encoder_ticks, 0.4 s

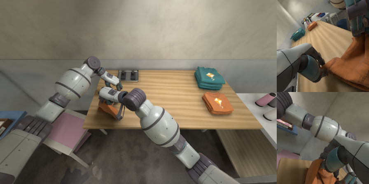R joints 42 12 -42 117 32 -55 -5, 585 206 151, 27 42 -87, 46 74 49, 0, tips 20 47 154, 31 65 156, 7 63 153. L joints 65 32 -37 79 82 -88 -69, 741 179 66, 0 -1 -100, 9 100 -1, 3, tips 23 -49 151, 31 -73 154, 6 -71 153. Torso joints 489. Base. Head 0 48. Camera 189 0 672, 67 0 -74, 0 -100 0
2526,2186,1567,3381,2407,1418,1991,0,20,47,154,31,65,156,7,63,153,2783,2410,1632,2945,2981,1048,1267,3,23,-49,151,31,-73,154,6,-71,153,489,0,0,2048,2048,2594

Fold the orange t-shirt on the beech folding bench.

2528,2186,1568,3384,2408,1414,1993,0,25,78,141,28,43,146,7,57,150,2787,2409,1636,2943,2984,1047,1271,0,25,-71,142,29,-55,147,7,-64,150,489,0,0,2048,2048,2594
